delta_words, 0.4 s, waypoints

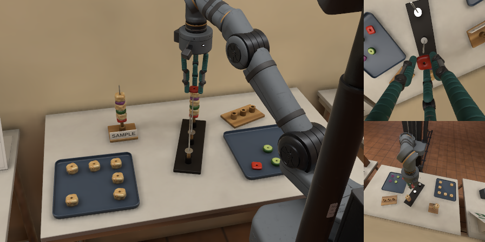R 55 706 1172, 1 100 -1, -91 1 -41, 34. Base. Camera 939, 1 58 81, 100 -2 0

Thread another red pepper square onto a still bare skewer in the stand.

R left 3 down 8 near 16 close 6 B500500500
